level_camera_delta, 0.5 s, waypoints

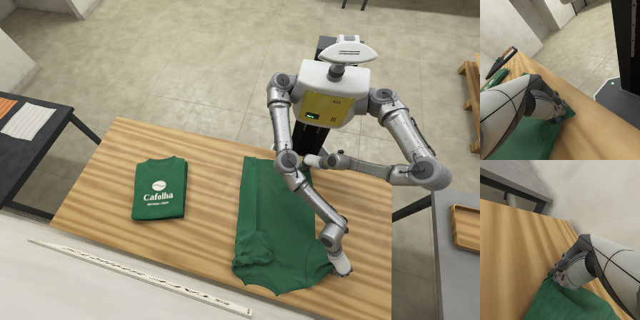R 374 1203 62, 4 100 -6, 45 -7 -89, 0, tips 17 42 134, 26 53 135, 4 52 135, -11 51 132. L 306 1202 562, 0 100 0, 83 0 -56, 0, tips 19 -54 134, 27 -58 137, 6 -45 130, -11 -52 132. Base. Camera 1220, -5 89 46, 100 6 0

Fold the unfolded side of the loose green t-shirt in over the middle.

R486460502t505542477i492477487m502488493r500500500 L490482502500500500500t505461476i492528487m499502498r500500500 B500500500
